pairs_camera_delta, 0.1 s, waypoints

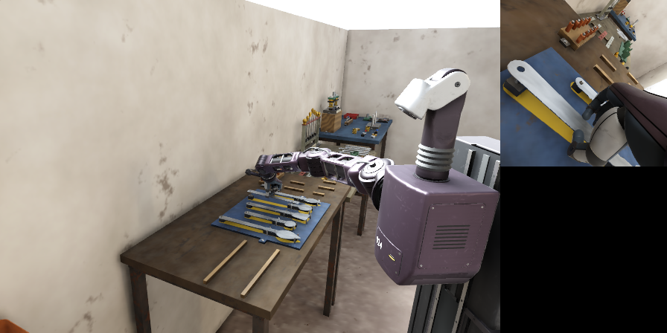R 91 134 1483, 0 96 29, 46 -26 85, 9, tips 15 23 91, 15 53 92, 6 37 56, -8 35 50, -18 34 45. Base. Camera 1462, 1 -95 -32

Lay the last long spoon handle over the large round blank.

position x=+0 y=+2 z=+1 rotation rx=+0.0 ry=-0.2 rz=-0.1 grip=-9 thumb thumb_x=+0 thumb_y=+3 thumb_z=-2 index index_x=+1 index_y=-4 index_z=-2 middle middle_x=+0 middle_y=+0 middle_z=+0 ring ring_x=+0 ring_y=-1 ring_z=+0 little little_x=+0 little_y=+0 little_z=+0 | base forward=+0 left=+0 turn_left=+0.0
